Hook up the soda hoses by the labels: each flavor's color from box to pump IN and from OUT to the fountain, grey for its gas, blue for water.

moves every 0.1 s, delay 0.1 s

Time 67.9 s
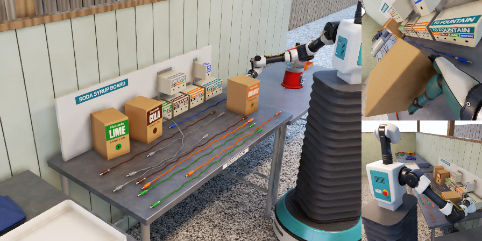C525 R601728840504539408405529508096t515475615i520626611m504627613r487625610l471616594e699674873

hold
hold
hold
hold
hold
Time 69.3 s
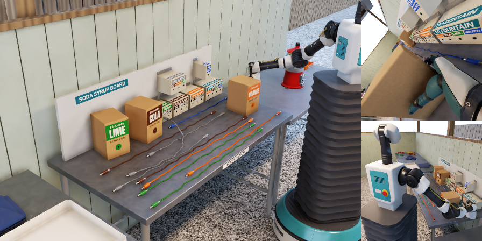C525 R597730839503514401401513499096t515475615i521620615m504621615r487625610l471616594e684681861

R505499493496496502500r500499500
R511498492500495500500
R515497488500494499500
R520498484500491499500r500501500
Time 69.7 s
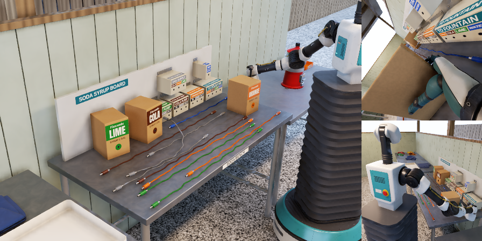C525 R599730838506510401401511495096t515475615i521626611m504628612r487625609l471616594e683681860

R524498481500488499500r501500500
R528498479500486499500r500498501
R532498476499484499500i500487508r500496502
R534498477499483498500r500496502l500499501
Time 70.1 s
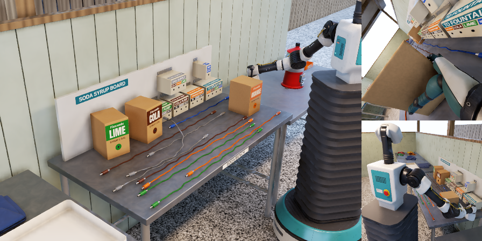C525 R605730834518511402402511484096t515475615i521633606m504635608r487632605l471617592e686682861

R534498480499483498500
R526498486499487498500r500497502
R517499491r500497501
R511499494500494499500
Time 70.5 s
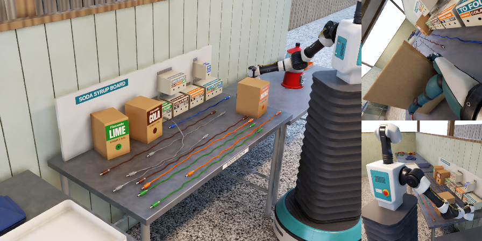C525 R612730830529510405405511472096t515475615i521633606m503635608r487632604l471617592e687683860

Rr500498501
Rr500499501l500499501
hold
hold
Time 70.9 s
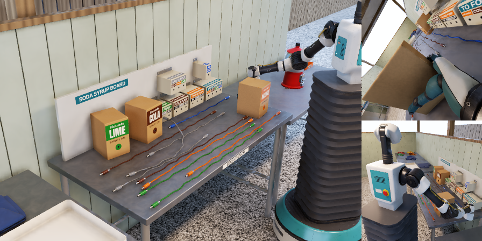C525 R613730830530511405405511471096t515475615i521631608m504633609r487630605l472616593e687683860

Rl500499501
hold
hold
hold
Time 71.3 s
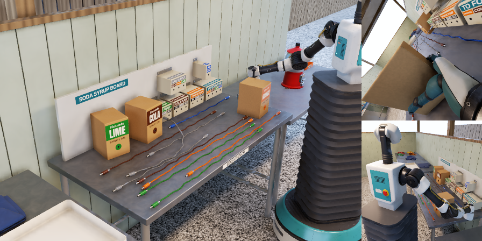C525 R613730829531510406405511470096t515475615i521630609m504631610r487630605l472615594e686683860

hold
hold
hold
hold
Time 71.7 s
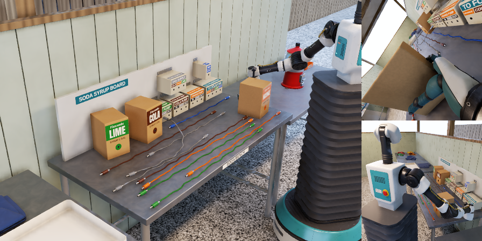C525 R613730829531510406405512470096t515475615i521628609m504630611r487630605l472615594e686683860

hold
hold
hold
hold
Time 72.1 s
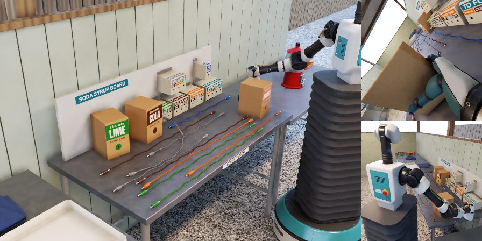C525 R613730829532510406405512469096t515475615i521627610m504629612r487630605l472615594e686683860

hold
Ri500492505
hold
hold
hold
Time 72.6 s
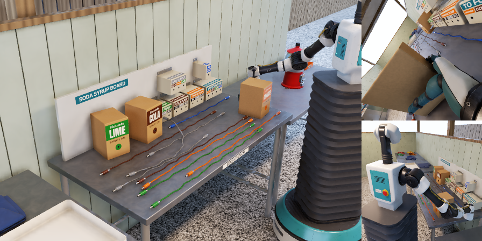C525 R614730829532510406406512469096t515475615i521626611m504628612r487630605l472615594e686683860

hold
hold
hold
hold
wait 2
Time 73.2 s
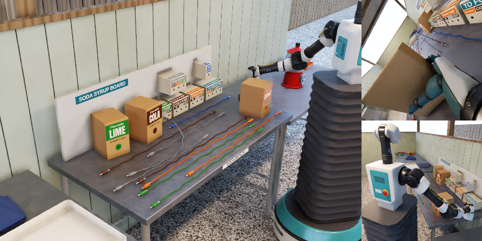C525 R614730829532510406406512469096t515475615i521625612m504627613r487630605l472615594e686683859

R511498497500500499500
R518498497500502499500
R524499496501502500500
R528499496501502500500
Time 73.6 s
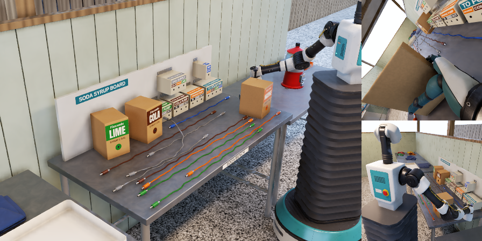C525 R617730828528510405404511473096t515475615i521631608m504633610r487630605l472615594e693683863

R528499496500502499500
R528499495500501498500
R526499493l500499501
R523499492500498499500
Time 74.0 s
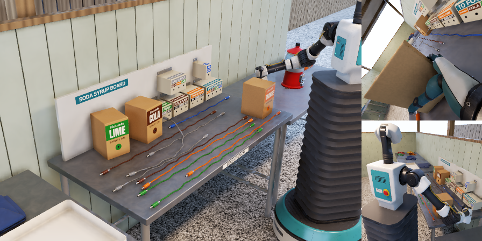C525 R623730828523511403403511479096t515475615i521634606m504636608r487632603l472617592e702680869

hold
R512498494l500499501
R503498502500497498500
R495497511501499498500
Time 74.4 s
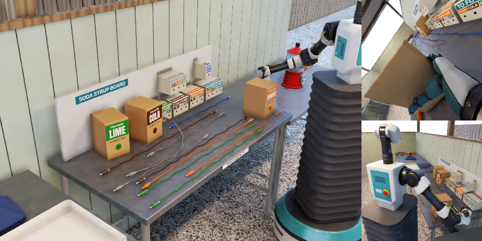C525 R624730829522511403403511479096t515475615i521631608m504633610r487631605l472616593e703680869

R499493519504504497500l500499501
R508489524506507497500
R515487524507509497500i500498501l500503497
R517485523507510497500t500501501i500498501r500499501
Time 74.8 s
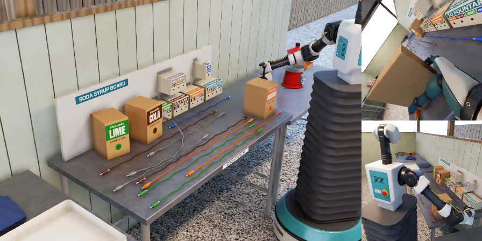C525 R625728837515516402402515487096t515475615i521619615m504621615r487630605l472616594e705674874

R517487519507510497500t500502502m500499500
R511491512505507498500t500503502i500498501
Rt500495497i500504498m500502499r500494505l500501499
hold
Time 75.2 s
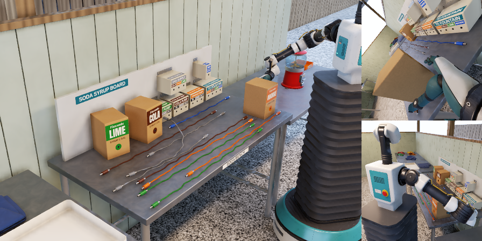C525 R630724844504524403402519501096t515477617i521618616m504620615r487629606l471619591e710655886

hold
hold
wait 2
R500499499
R499500499
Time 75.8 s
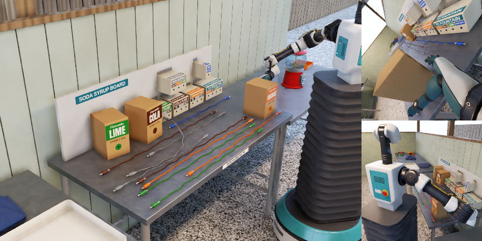C525 R630724844504524403402519500096t515471613i521622614m504623615r487624611l471619590e710655886

hold
hold
hold
R494502492497497501500
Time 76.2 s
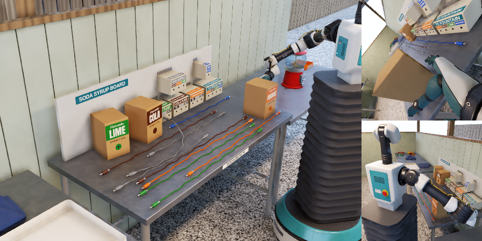C525 R630724844504524403402519500096t515471613i521622614m504623615r487624611l471619590e710656885

R488506484494494503500
R485508479493493503500
R485508479494492503500
R486508480494492503500
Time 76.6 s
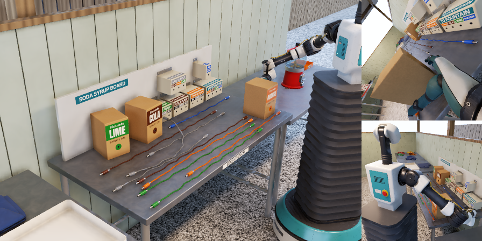C525 R626727838512516402402515491096t515471613i521622614m504623615r487623611l471619590e707672876

R486508479493493503500
R488507479494494503500
R492506480496496502500
R499503484498498501500
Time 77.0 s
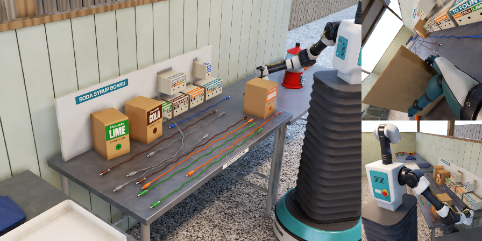C525 R620730830521507403403509479096t515471613i521622614m504623615r487623611l471619590e698683864

R506500490
R512498494
R516498495m500497502
R519498496i500494503m500494504r500497502
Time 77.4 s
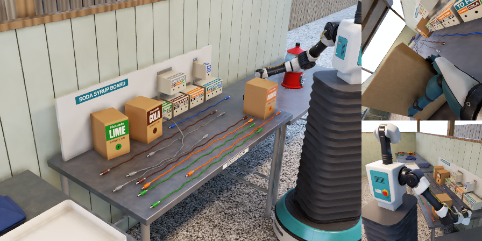C525 R622731827521506402402508480096t515471613i521628610m504629611r487627609l471619590e701683865

R520498496i500491505m500490505
R517498496500497500500i500488507m500486507r500492505
Ri500486508m500483507r500490506
R513498496i500484509m500481508r501488506
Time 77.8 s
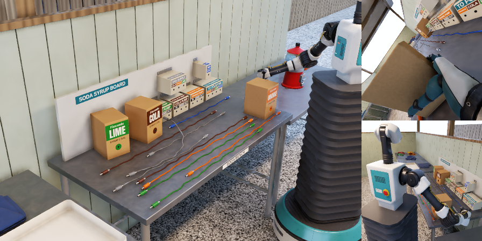C525 R624731827520507402402508481096t515471613i521631608m504633610r487630607l471619590e703682867

Ri500482510m500479508r501487506
Ri500481510m500478508r501487506
Ri500481510m500477508r501487506
Ri500481509m501478507r501488506
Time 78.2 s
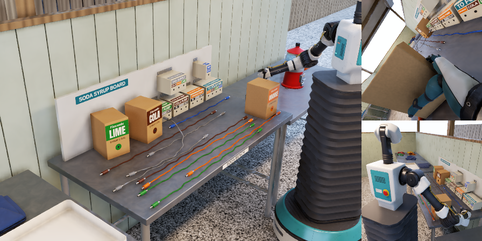C525 R625731827520507402402508481096t515471613i521626611m504628612r487625610l471619590e704682867

Ri500482509m501478507
Ri500482508m501479506
hold
Rm500481505r500494503
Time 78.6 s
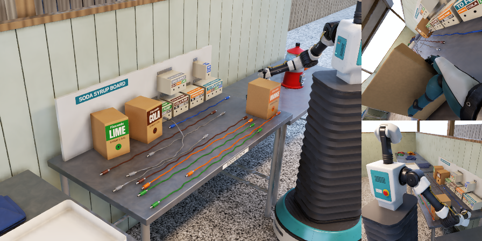C525 R625731827520507402402508481096t516471613i521621614m504623615r488620612l471619590e704682867

hold
Rr500497502
Ri501488505m501485504r501499501
Ri501490504m501486503r501500500
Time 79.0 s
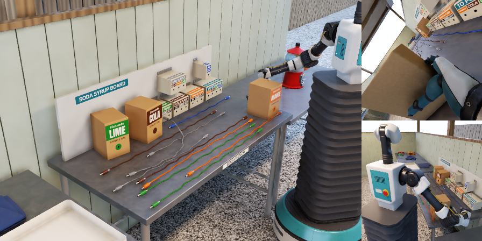C525 R626731827520507402402508480096t515471613i521618616m504619616r487618614l471619590e704682867

Ri501491504m501488503r501502499
Ri500492504r500503499
Ri500493503m500490502r500504498
Ri500494503m500491502r499504498
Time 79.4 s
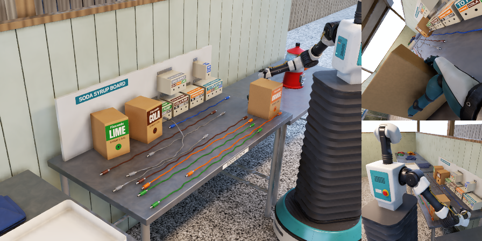C525 R626731827521507402402508480096t515471613i521618616m504618616r488620613l471619590e704682867

Ri500495502m500492502
Ri500496502m500493502
Ri500497501m500494502
Ri501498501m500495502
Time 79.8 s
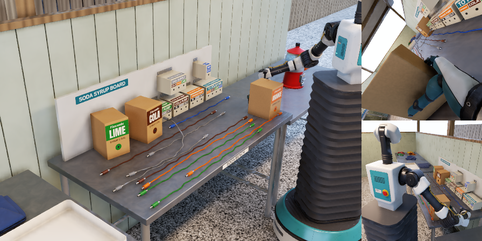C525 R626731826521507402402508479096t515471613i521618616m504618616r487623612l471619590e704682867

Rm500496501
Ri501499500m500496501
Ri500499500m500497501
Ri501500500m500497501
Ri500501500m500498501
Rm500498501
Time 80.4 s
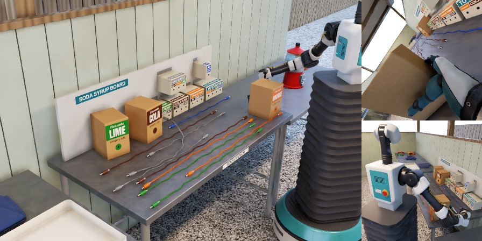C525 R627731826522507403403508479096t515471613i521620615m504620616r487623611l471619590e704682867

Ri500501500m500499501
hold
R501498499i500501499m500499500
R493495506m500499500
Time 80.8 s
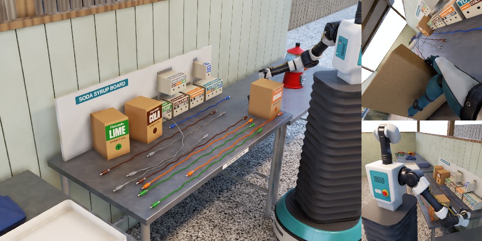C525 R627731826522506403403508478096t515471613i521621614m504621616r487623611l471619590e704682867

R481491517i500501499m500499500
R473483523m500502499
R473476523
R476469520504502498500m500502499
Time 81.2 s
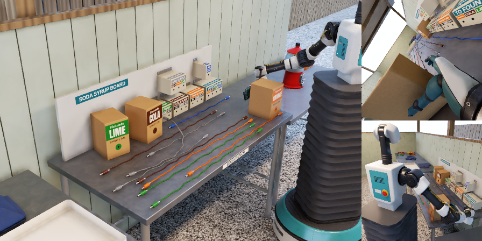C525 R618725835523506403403508478096t515471613i521622614m504621615r487623611l471619590e695680867

R480465516509504495500
R482462513513506493500m500501500
R482461511514507493500
R480463504514506493500
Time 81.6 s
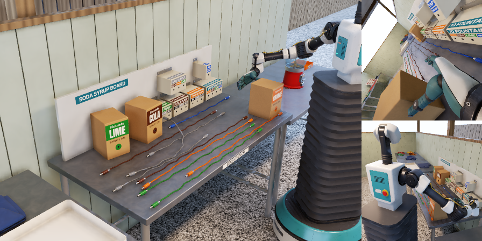C525 R609711842516521404403520488096t515471613i521622613m504623615r487623611l471619590e697665879

R476467493513506493500
R473470483513506492500
R473474476513507492500
R472475473514507493500
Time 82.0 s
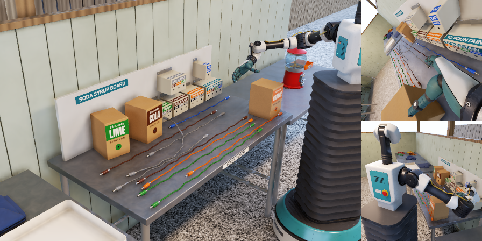C525 R598699836512538408405532501096t515471613i521622613m504623615r487623611l471619590e695658882

R473476473514506493500
R472477474513507493500
R472477474514507493500
R479482481511506495500
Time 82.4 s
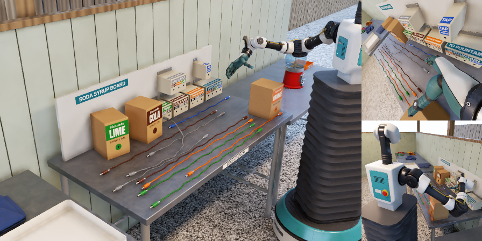C525 R586690826509555417410540517096t515471613i521622613m504623615r487623611l471619590e684672869

R490491491
hold
hold
hold
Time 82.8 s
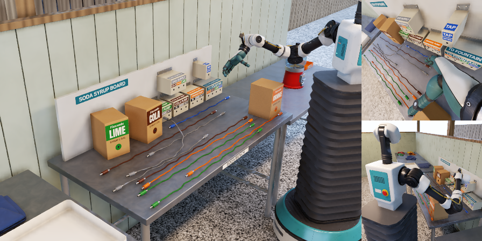C525 R583688824507558419411541521096t515471613i521622613m504623615r487623611l471619590e680675865

hold
hold
Rt500502502i499498502m500491503r500498501
Rt502507505i496492506m500459501r500478505l500491507
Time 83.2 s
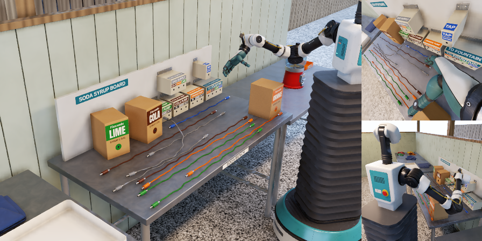C525 R583688824507558419411541521096t515471613i521622614m504621615r487623612l471619590e680675864

Rt500512508i495487509m501431481r501433493l503457516
R501498499t500514508i495486508m502435461r502423466l506427496
Rt501510505r502445450l507432462
Rt500506502r502481461l508465453
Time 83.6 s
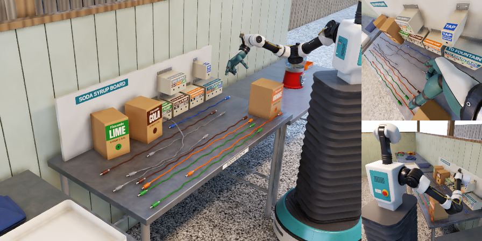C525 R583688824507558419411541521077t516485622i515608623m506546584r489543584l477545589e680675865

Rt499502501m500498493r501497483
Rm500499494
Rr500500499
B503504497
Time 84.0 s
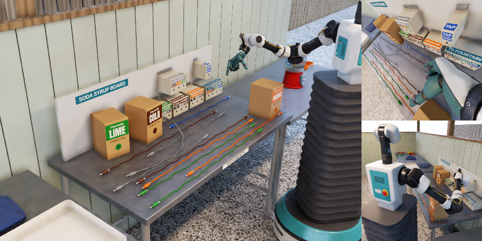C525 R583688824507558419411541521073t515487623i515606624m506544576r490540567l479539560e680675865

B507510492
B511517487
B516524482
B521531477
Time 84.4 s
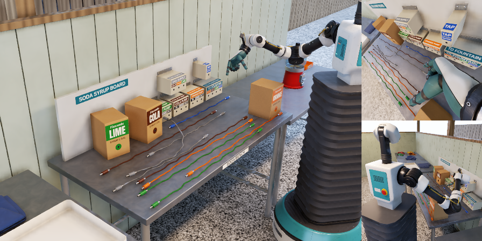C525 R583688822504558419412541524072t515488623i515606624m506544574r490540566l479539560e681675858

B525536473
B528540469
B531545465
B534549462
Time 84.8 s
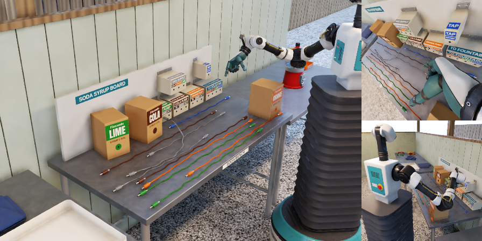C525 R580688816498558419414540531072t515488623i515606624m506544574r490540566l479539560e681675848

B537553459
B539555457
B540556456
B541557456
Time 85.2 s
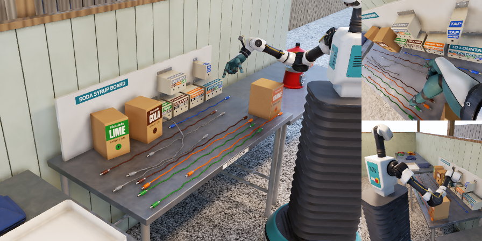C525 R574688807486558420419540543072t515488623i515606624m506544574r490540566l479539560e678675823

B542558455
B540556456
B539555457
B538553459
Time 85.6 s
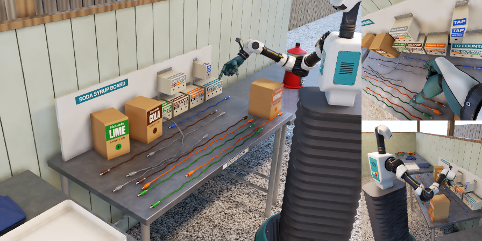C525 R568688801477558422425541552072t515488623i515606624m506544574r490540566l479539560e674675806

B535550461
B532547464
B529542467
B526537471
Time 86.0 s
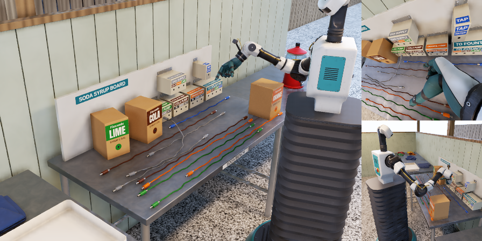C525 R561688795467558425432541561072t515488623i515606624m506544574r490540566l479539560e666675784

B523532475
B518526481
B513519485
B508513490
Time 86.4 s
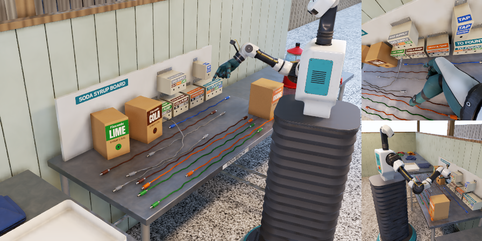C525 R557689793463558428436541566072t515488623i515606624m506544574r490540566l479539560e661674775

B504506495
hold
hold
hold
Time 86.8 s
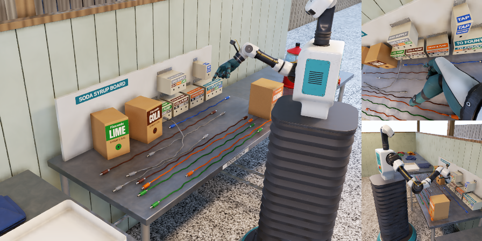C525 R557688793462558428437541566072t515488623i515606624m506544574r490540566l479539560e661674774

hold
hold
hold
hold
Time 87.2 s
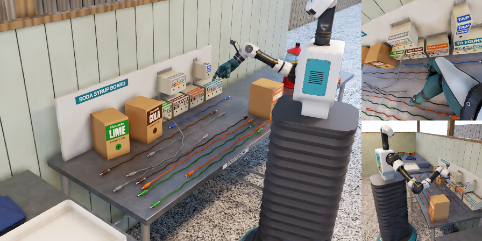C525 R557688792462558428437541566072t515488623i515606624m506544574r490540566l479539560e661675774

hold
R506499510507498496500t500505501i500498501
R512500521513497492500t500517502i500488502
R514501526516496490500t500516501
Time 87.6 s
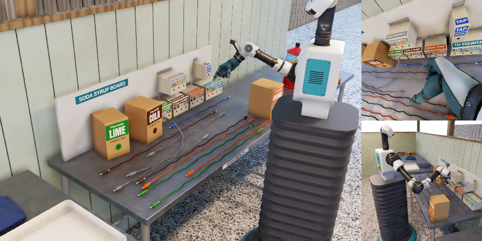C525 R560689797467566433438538568064t515494624i515602625m506544574r490540566l479539560e659674774

R514502526516496489500t500513500i500486500
R514502525516496489500t500510500i500489500
R514502525516496490500t500514500i500489500
R513501525517496490500t500515500i500487500
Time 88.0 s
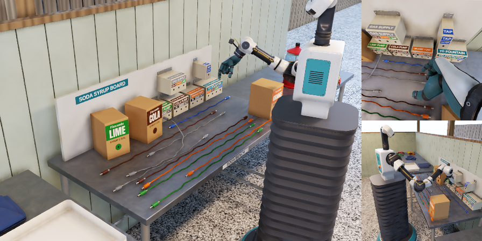C525 R566691810482584449439531573039t515511625i515585626m506544574r490540566l479539560e654673775

R512502526517496489500t500512500i500488500
R511502526516496489500t500509500i500488500
R509502526516496490500t500508500i500488500
R508503527516496490500t500502500i500494500
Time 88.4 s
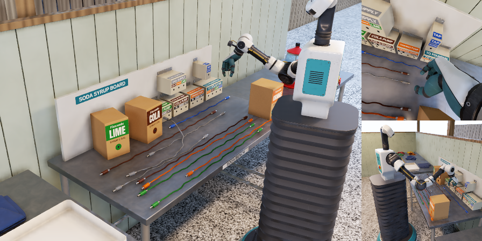C525 R571693821497594467439524575020t515523625i515572626m506543574r490540566l479539560e648674774

R507503528517496489500t501513497i501485497m500500499r500500499l500501498
R505502528517496489500t500504500i500496500m500500501r500500499l500500499
R504502528517495490500t501515496i502485496m500500499
R502503528516495490500t503530487i505471486m500500497r500500497l501500498
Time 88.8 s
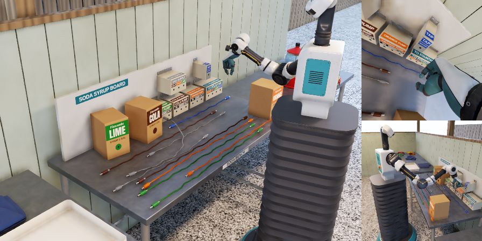C525 R574695836515599493436515576004t515533623i516560624m506543574r490540565l478539559e637674771

R501503528516496490500t500504499i500495499m501500500r500500501l501500500
R501503528517496490500t499489504i498512504m500500502
R501503528517496490500i497513504m500500502r500500502
R501503529517496490500t500491502l500500501
